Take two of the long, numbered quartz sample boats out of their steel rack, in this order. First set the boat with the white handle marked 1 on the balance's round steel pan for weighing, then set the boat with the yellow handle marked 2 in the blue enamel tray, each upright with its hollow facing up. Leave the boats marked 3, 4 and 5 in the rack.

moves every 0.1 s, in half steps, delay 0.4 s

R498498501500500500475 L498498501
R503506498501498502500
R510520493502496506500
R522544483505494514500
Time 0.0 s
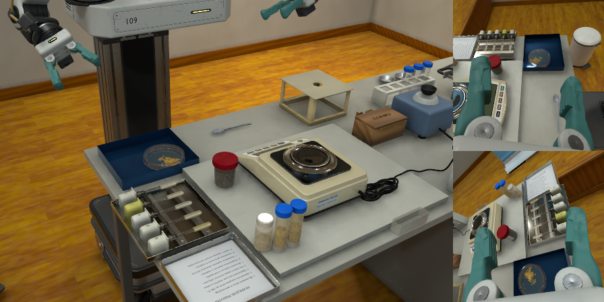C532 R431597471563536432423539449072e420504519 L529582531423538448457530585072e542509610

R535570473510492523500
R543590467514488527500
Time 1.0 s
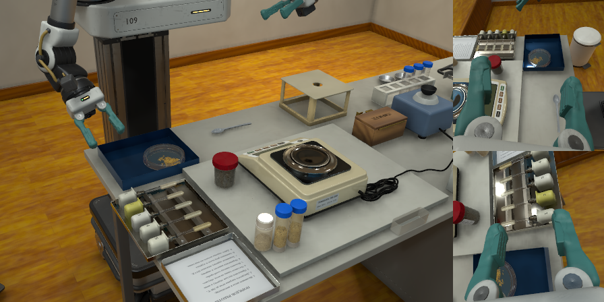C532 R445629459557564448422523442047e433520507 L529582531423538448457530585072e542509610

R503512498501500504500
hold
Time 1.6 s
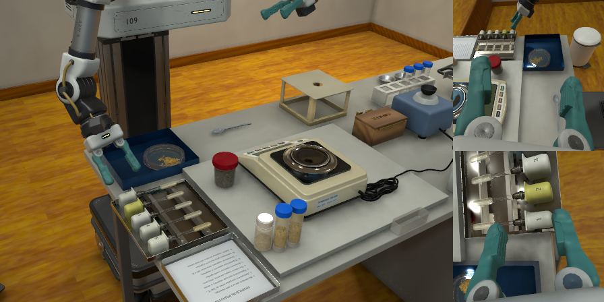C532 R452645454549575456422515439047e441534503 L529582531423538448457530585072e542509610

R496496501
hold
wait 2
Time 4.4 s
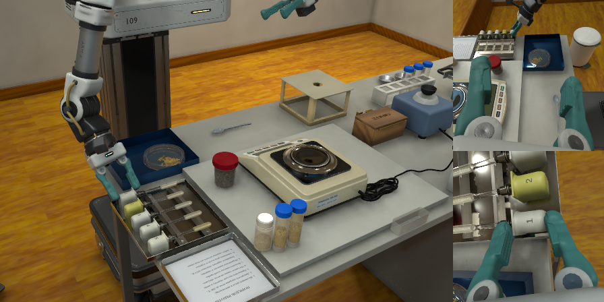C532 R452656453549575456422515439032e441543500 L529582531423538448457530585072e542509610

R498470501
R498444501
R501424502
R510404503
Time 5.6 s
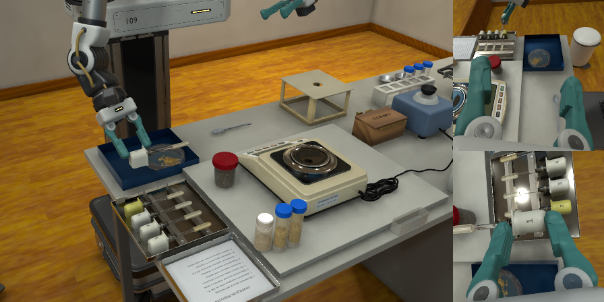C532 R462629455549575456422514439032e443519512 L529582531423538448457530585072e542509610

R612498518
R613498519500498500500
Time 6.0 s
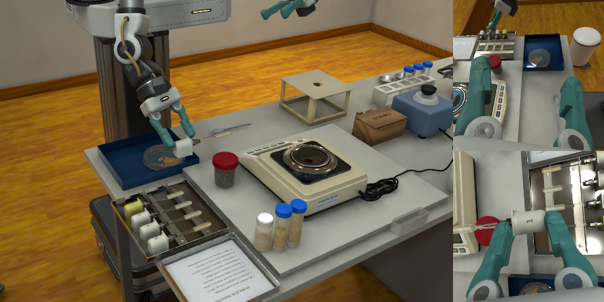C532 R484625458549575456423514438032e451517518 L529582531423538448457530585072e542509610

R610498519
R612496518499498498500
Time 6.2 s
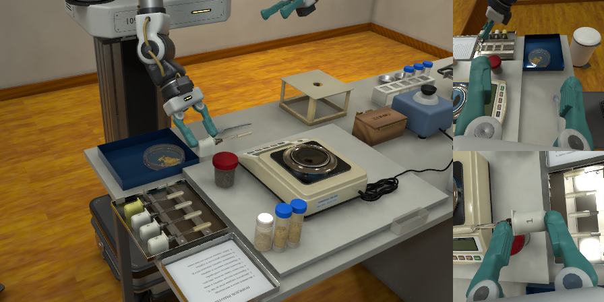C532 R496625459549575456423514438032e455519520 L529582531423538448457530585072e542509610

R609496517
R603496516
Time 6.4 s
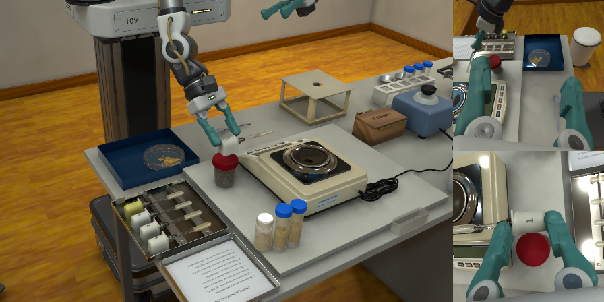C532 R507625461549576457423514437032e459521522 L529582531423538448457530585072e542509610

R595498515
R571496511
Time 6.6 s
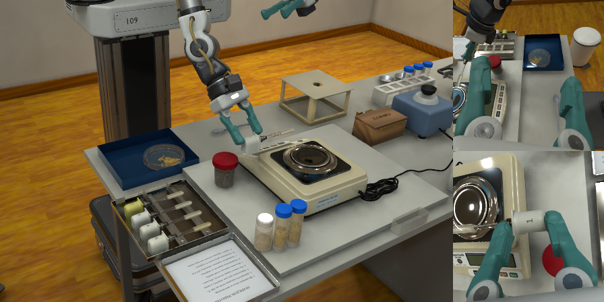C532 R519625463549576457423514437032e463524524 L529582531423538448457530585072e542509610

R546496507
R520496503
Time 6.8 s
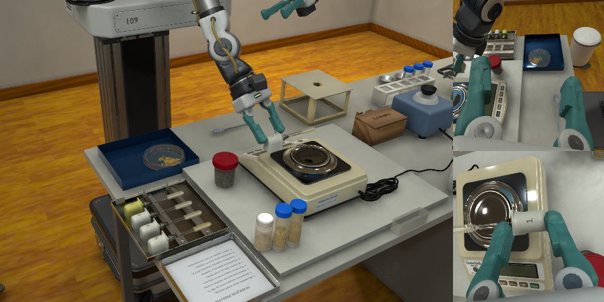C532 R530625465550576457424514437032e467528525 L529582531423538448457530585072e542509610

hold
R497498500
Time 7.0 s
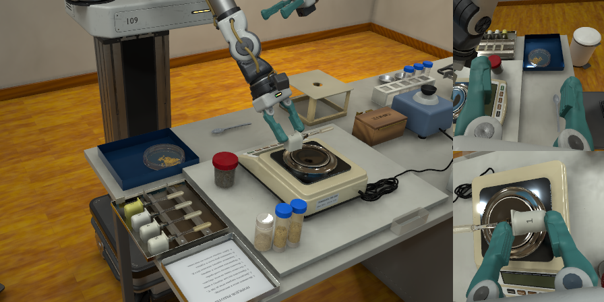C532 R540625466550576457424514437032e469533526 L529582531423538448457530585072e542509610

hold
hold
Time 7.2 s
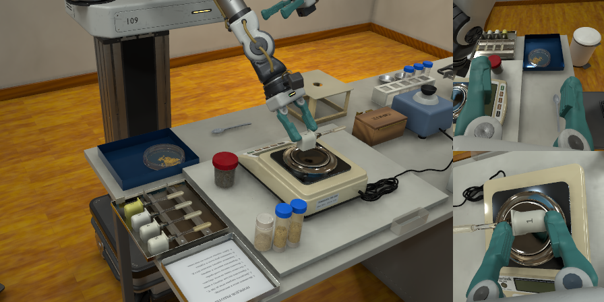C532 R546625467550575457424514437032e471536526 L529582531423538448457530585072e542509610

R492506503500498500500
R489516506
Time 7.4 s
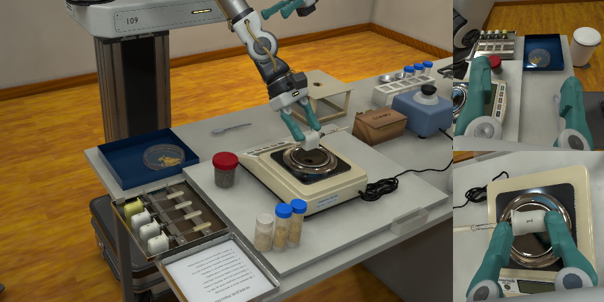C532 R547625467550575457424514437032e471537526 L529582531423538448457530585072e542509610

R488528507
R490536507
R494534505
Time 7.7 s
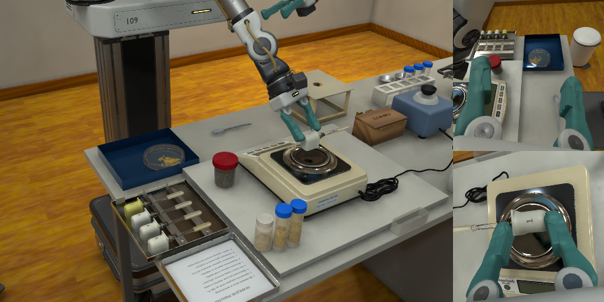C532 R547625467550575457424514437032e471537526 L529582531423538448457530585072e542509610

R495524504
hold
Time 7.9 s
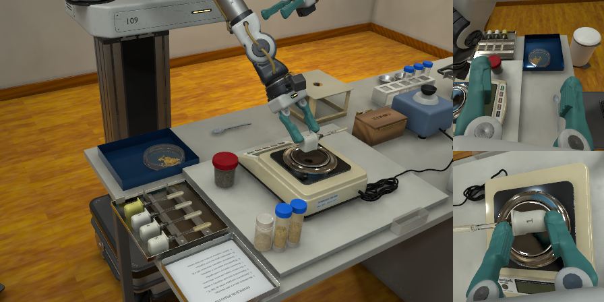C532 R546627468550575458425514436032e471537526 L529582531423538448457530585072e542509610

hold
hold
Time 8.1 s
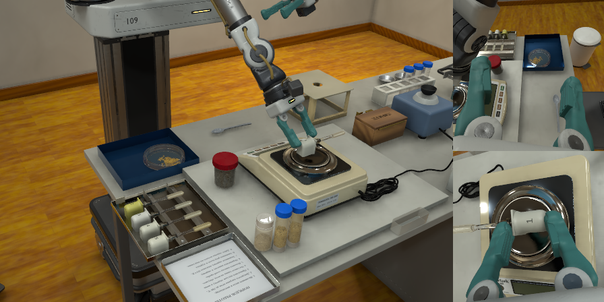C532 R545631468550575458425514436032e472540526 L529582531423538448457530585072e542509610

R498500501
hold
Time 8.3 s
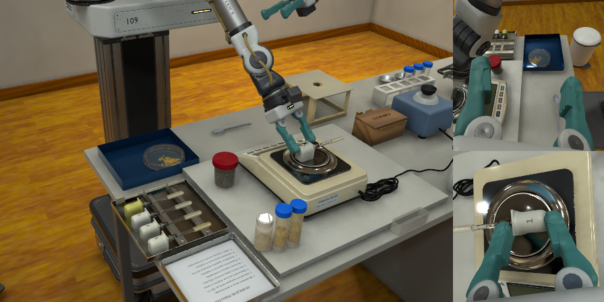C532 R545634469550575458425514436032e473542527 L529582531423538448457530585072e542509610

hold
R497500500500500500516
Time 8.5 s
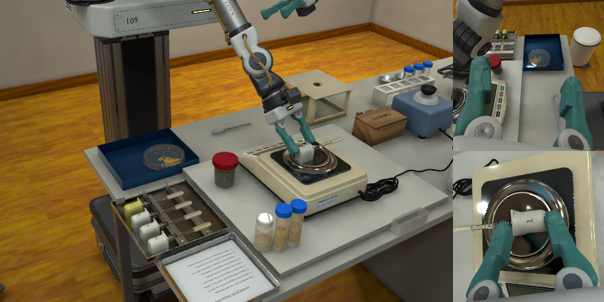C532 R545634469550575458425514436032e473542527 L529582531423538448457530585072e542509610

hold
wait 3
L497498502
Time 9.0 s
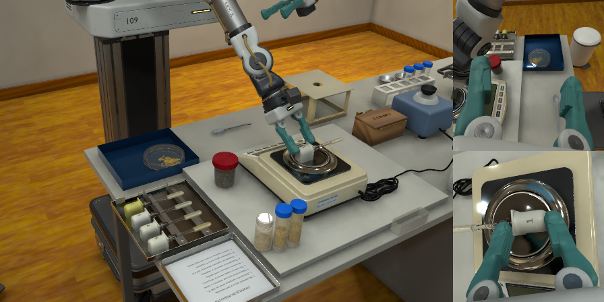C532 R545634469550575458425514436032e473542527 L529582531423538448457530585072e542509610

R497490502
R495476504
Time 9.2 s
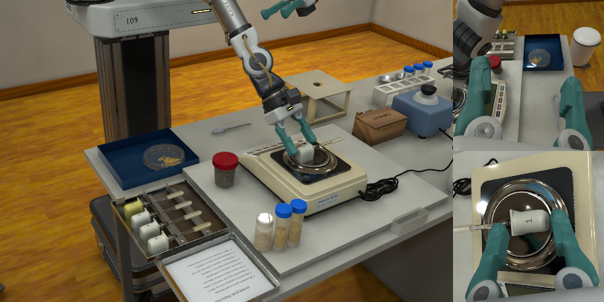C532 R545634469550575458425514436048e473542527 L529582531423538448457530585072e542509610

R489456506
R477436510
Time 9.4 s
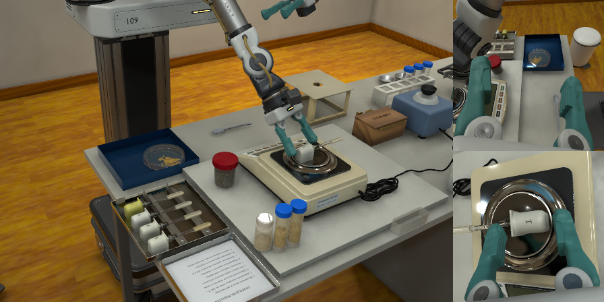C532 R545634469550575458425514436049e473542527 L529582531423538448457530585072e542509610

R452436504498502497497
R421454490494502495500
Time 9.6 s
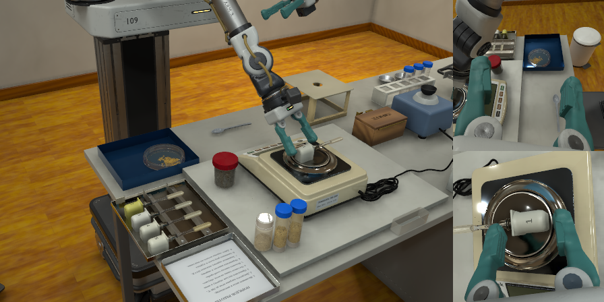C532 R545633469550575458425514436049e473542527 L529582531423538448457530585072e542509610

R399478477492502493500e486454518
R388494470491504492500e486472505
